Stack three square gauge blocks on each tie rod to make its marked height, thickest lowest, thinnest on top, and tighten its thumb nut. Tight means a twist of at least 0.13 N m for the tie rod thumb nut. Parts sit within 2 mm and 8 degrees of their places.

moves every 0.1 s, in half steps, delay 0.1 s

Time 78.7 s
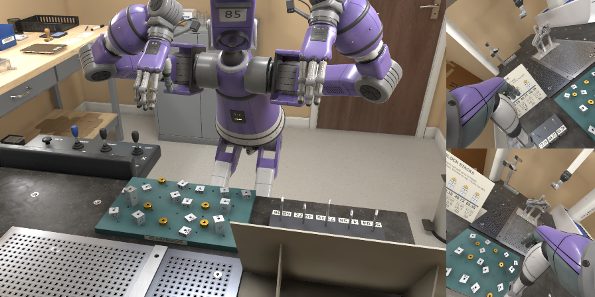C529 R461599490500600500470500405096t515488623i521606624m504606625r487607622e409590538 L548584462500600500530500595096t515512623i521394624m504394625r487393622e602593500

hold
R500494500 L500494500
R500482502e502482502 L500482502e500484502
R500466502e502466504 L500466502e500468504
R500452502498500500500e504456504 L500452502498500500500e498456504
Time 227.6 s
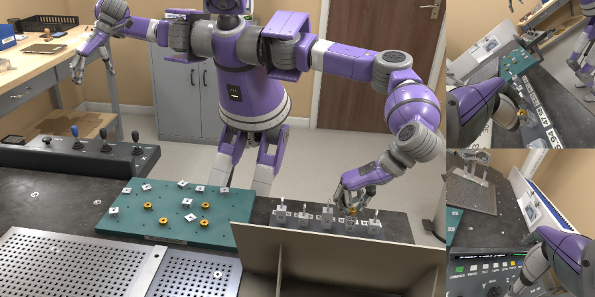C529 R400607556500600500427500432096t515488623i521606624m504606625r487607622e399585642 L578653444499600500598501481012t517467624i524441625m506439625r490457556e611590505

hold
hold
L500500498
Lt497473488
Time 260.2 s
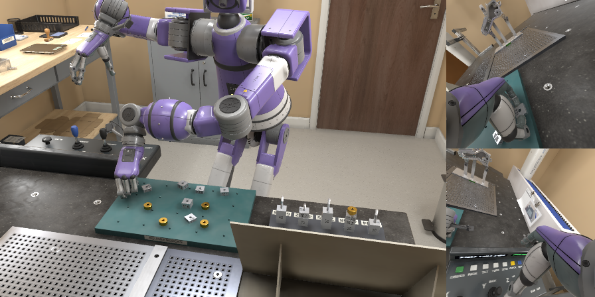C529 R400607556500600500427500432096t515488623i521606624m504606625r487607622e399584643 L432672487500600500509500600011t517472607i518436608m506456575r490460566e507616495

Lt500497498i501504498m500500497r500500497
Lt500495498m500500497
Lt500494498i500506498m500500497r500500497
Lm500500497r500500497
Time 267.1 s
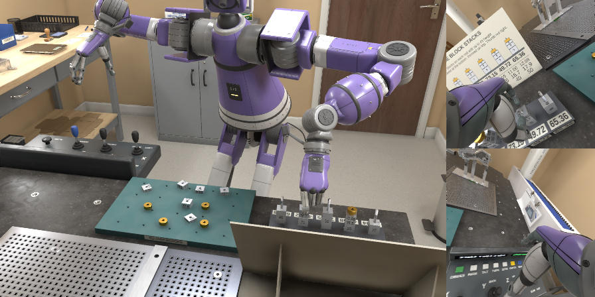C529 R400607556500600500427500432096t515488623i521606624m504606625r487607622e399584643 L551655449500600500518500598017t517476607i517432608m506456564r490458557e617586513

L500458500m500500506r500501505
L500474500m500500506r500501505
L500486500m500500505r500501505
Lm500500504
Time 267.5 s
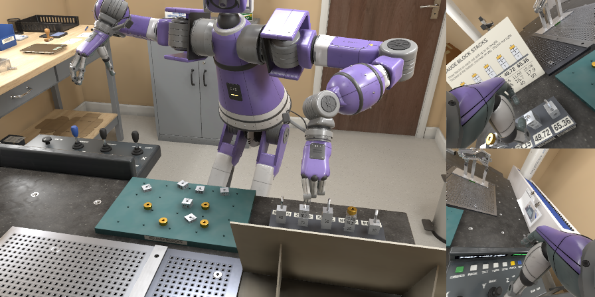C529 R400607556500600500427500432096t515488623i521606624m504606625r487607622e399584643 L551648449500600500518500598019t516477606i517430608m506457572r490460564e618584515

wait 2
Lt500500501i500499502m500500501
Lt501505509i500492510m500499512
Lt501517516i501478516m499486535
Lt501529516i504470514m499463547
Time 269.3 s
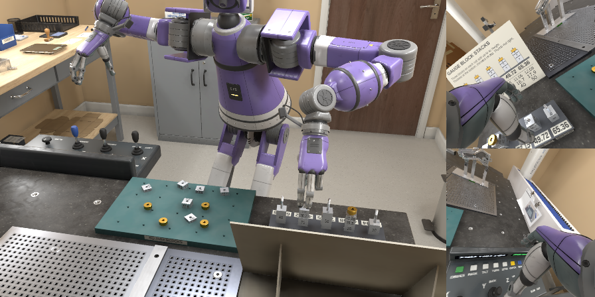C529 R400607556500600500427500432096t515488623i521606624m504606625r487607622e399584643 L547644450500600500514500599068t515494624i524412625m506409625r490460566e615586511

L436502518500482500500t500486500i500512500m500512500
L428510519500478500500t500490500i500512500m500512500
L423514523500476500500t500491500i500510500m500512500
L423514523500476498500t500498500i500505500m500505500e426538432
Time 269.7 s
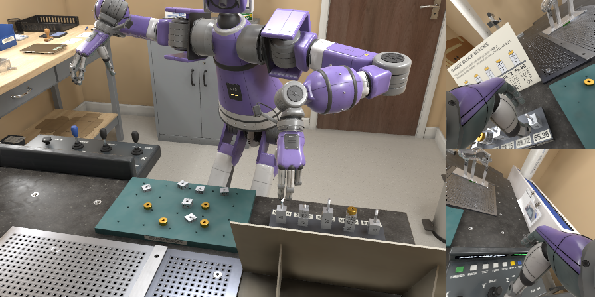C529 R400607556500600500427500432096t515488623i521606624m504606625r487607622e399584643 L533645454499600500499500600038t515479625i524427625m506425625r490460566e604594498

L423514523502476498500t500497500i500503500m500505500
L423514521500478500500i500502500m500501500
L421518523500478500500t501494498i500504499m500504499r500500499
L423516523500476498500t500498500i500501500m500501500r500500501
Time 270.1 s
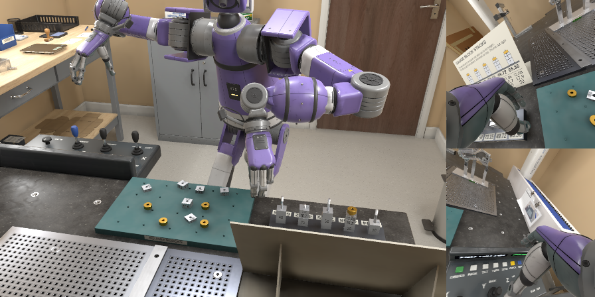C529 R400607556500600500427500432096t515488623i521606624m504606625r487607622e399584643 L516648459499600500481500598029t515476625i524432625m506430625r490460566e584603486

L423518523500476500500i500499500m500502500e398526465
L425522522500478500500r500500501e402506470
L430524519500480500500e407496477
L438526517500482500500e417492483
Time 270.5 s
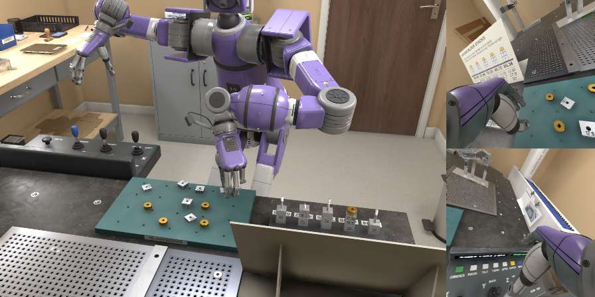C529 R400607556500600500427500432096t515488623i521606624m504606625r487607622e399584643 L499653464500600500464500593027t515474625i524432625m506432625r490460566e563605479

L452530514500486500500e434490490
L463530510500490500500e450492494
L479524507500494500500e469496498
L491520504e485498499
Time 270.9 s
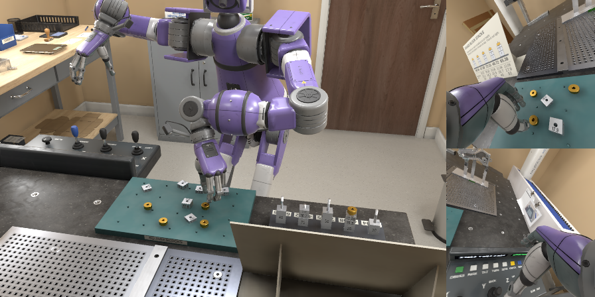C529 R400607556500600500427500432096t515488623i521606624m504606625r487607622e399584643 L489659467500600500454500589027t515474625i524432625m506432625r490460566e551604478

L494516501e491494498
L498510500500498500500e495492497
hold
L500502500
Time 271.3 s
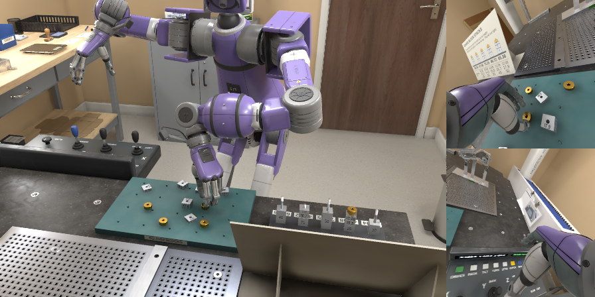C529 R400607556500600500427500432096t515488623i521606624m504606625r487607622e399584643 L488662467500600500453500588027t515474625i524432625m506432625r490460566e549603477

hold
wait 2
L500510500502502500500
L500520500e500496500
L500522500e498492498
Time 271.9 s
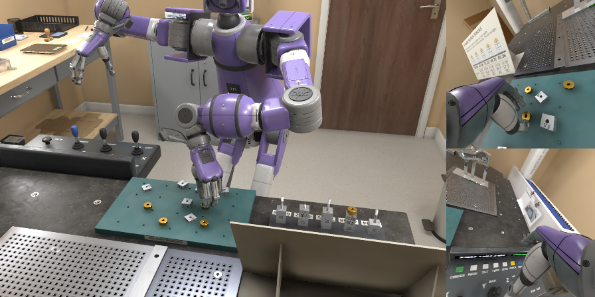C529 R400607556500600500427500432096t515488623i521606624m504606625r487607622e399584643 L488664467500600501454500589027t515474625i524432625m506432625r490460566e549603477

L500516500e498492498
Le500496498
L500500500
hold
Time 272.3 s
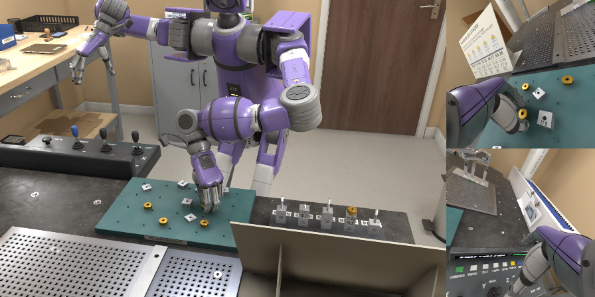C529 R400608556500600500427500432096t515488623i521606624m504606625r487607622e399584643 L488667468500600501454500589027t515474625i524432625m506432625r490460566e549602477

hold
hold
L500502500t500496500i500502500m500503500
Lt500494500i500505500m500505500
Lt500494500
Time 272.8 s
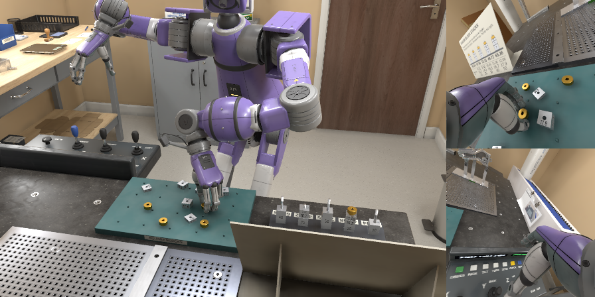C529 R400607556500600500427500432096t515488623i521606624m504606625r487607622e399584643 L488667468500600501454500589022t515471625i524434625m506435625r490460566e549602477

Lt500495500i500505500m500505500
Li500505500m500505500
Lt500500499i499500500m500505500
Lt501494498i499502499m500501499r500500499
Lt501487496i499504498m500502498r500500497
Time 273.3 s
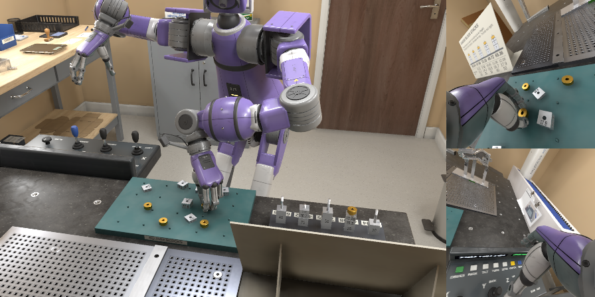C529 R400607556500600500427500432096t515488623i521606624m504606625r487607622e399584643 L488667468500600501454500589017t515470625i524437626m506440626r490460566e549602477

Lt501485495i500506498m500503497
Lt500489497i500505498m500504498r500500497
Li499506498r500500497
hold
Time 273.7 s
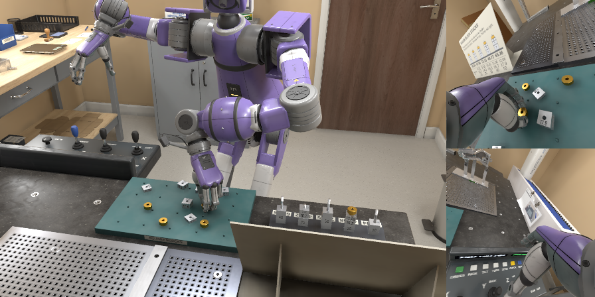C529 R400607556500600500427500432096t515488623i521606624m504606625r487607622e399584643 L488667468500600501454500589014t515467624i524437625m506438625r490460563e549602477

Lt501490497m500505498r500500497
L502490500r500500497
L510478498500498500500
L527464492500494502500t501489497i499507498r500499497e526474496
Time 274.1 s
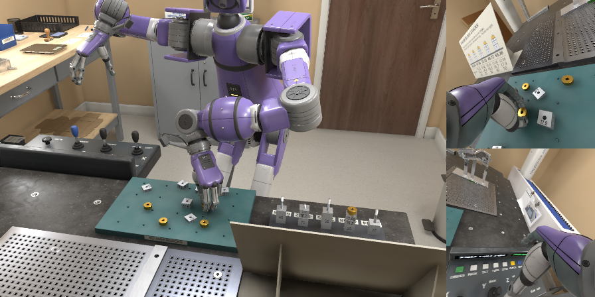C529 R400607556500600500427500432096t515488623i521606624m504606625r487607622e399584643 L489665467500600501454500589015t515467624i524437625m507438625r490460559e550601477

L546456486500490502500e540454496
L569454479500484500500m499506498e559454500
L587460475500480498500t502487497r500499499e573458505
L595462474500478500500t502487496e580456511
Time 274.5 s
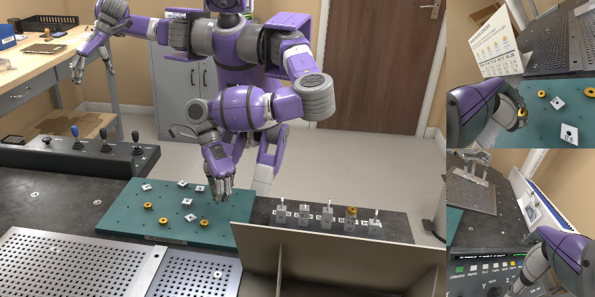C529 R400607556500600500427500432096t515488623i521606624m504606625r487607622e399584643 L501656464500600500445500584014t515467624i524437625m506439625r490459557e563591477

L597464475500478500500t502486496i499507498r500499499e584466519
L598462473500478498500r500499499e585476525
L597464473502478498500t501487496i499508498e580484530
L598466473500476500500e579488536
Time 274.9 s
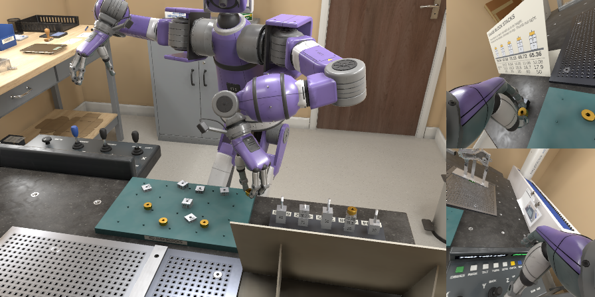C529 R400608556500600500427500432096t515488623i521606624m504606625r487607622e399584643 L522648458500600500432500574014t515467624i524437625m506439625r490457556e581586482

L598470473500478500500e576490541
L593478474500480498500
L581488476500482498500
L560506483500486498500
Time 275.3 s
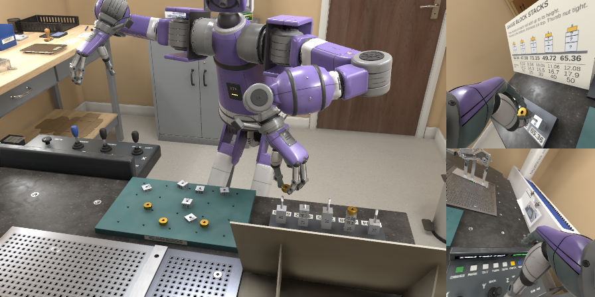C529 R400607556500600500427500432096t515488623i521606624m504606625r487607622e399584643 L543642452499600500421500562014t515467624i524437625m506439625r490457556e596585491

L539518490500490500500
L517520494
L505514497
L502508500
